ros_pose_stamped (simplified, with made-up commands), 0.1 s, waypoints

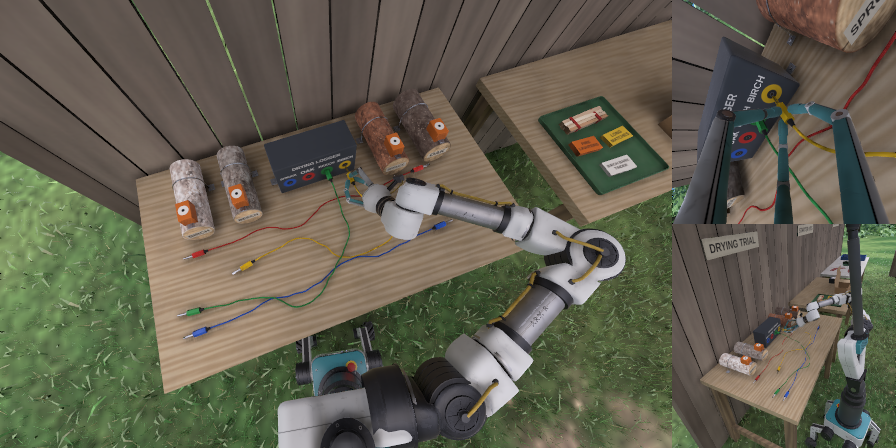R 685 -134 62, 78 27 -57, -56 -12 -82, 13, tips 0 -10 199, 13 6 199, -13 6 199. Base. Camera 241 -16 846, 35 -5 -93, -15 -99 0
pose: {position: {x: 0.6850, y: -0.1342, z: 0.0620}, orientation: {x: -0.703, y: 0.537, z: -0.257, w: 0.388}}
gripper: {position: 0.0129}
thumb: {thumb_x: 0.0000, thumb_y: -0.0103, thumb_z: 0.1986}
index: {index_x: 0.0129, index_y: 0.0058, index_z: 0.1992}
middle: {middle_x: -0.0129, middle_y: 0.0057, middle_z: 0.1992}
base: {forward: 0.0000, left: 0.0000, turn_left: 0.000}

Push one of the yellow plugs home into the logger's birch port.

pose: {position: {x: 0.6915, y: -0.1327, z: 0.0637}, orientation: {x: -0.700, y: 0.539, z: -0.263, w: 0.388}}
gripper: {position: 0.0006}
thumb: {thumb_x: 0.0000, thumb_y: -0.0084, thumb_z: 0.1987}
index: {index_x: -0.0003, index_y: 0.0027, index_z: 0.1951}
middle: {middle_x: -0.0009, middle_y: 0.0022, middle_z: 0.1955}
base: {forward: 0.0000, left: -0.0001, turn_left: 0.000}
